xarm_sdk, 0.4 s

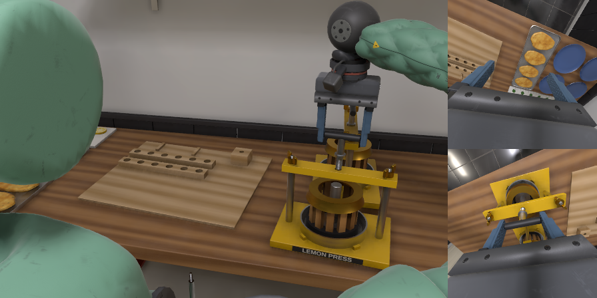R 629 -355 237, 0 0 -100, 20 98 0, 69. L 697 376 317, 0 0 -100, 0 100 0, 110. Camera -158 -247 582, 89 14 -43, 15 -99 -2
right.set_servo_cartesian([628.8, -355.3, 237.0, -179.9, -0.1, 168.4])
right.set_gripper_position(534)
left.set_servo_cartesian([696.8, 375.7, 316.7, 180.0, -0.1, 180.0])
left.set_gripper_position(850)

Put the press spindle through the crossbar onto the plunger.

right.set_servo_cartesian([628.2, -354.9, 227.6, -179.9, -0.1, 168.4])
right.set_gripper_position(459)
left.set_servo_cartesian([696.8, 375.7, 316.7, 179.9, -0.1, 180.0])
